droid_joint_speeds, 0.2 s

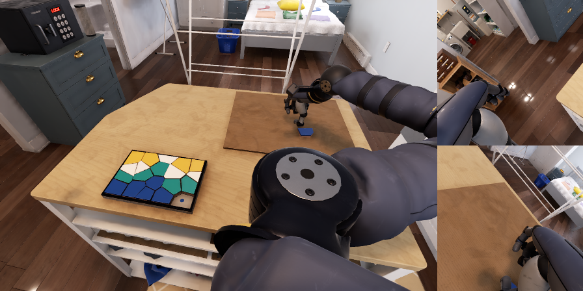R joints 87 142 -94 108 78 -48 21, 144 -701 60, 0 0 -100, 65 -76 0, 28, tips 17 18 106, 16 76 107, 6 44 74, -10 40 66, -21 39 60. L joints 94 11 -69 82 55 -97 62, 610 -8 232, 0 0 -100, -100 0 0, 96, tips 15 12 123, 21 -106 124, 4 -106 125, -13 -107 122, -28 -104 102. Torso joints 633. Base. Head -61 44. Camera 90 -72 494, 35 -63 -70, -88 -48 0

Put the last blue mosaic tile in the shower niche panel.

[-0.37, 0.29, -0.11, -0.10, 0.12, 0.36, 0.21, 0.71, 0.000, 0.000, 0.000, 0.000, 0.000, 0.000, 0.000, 0.000, 0.000, 0.000, 0.000, 0.000, 0.000, 0.000, 0.000, -0.01, 0.00, 0.00, 0.00, 0.00, 0.01, 0.00, 0.00, 0.000, 0.000, 0.000, 0.000, 0.000, 0.000, 0.000, 0.000, 0.000, 0.000, 0.000, 0.000, 0.000, 0.000, 0.000, 0.003, 0.000, 0.000, 0.00, 0.00, 0.00]
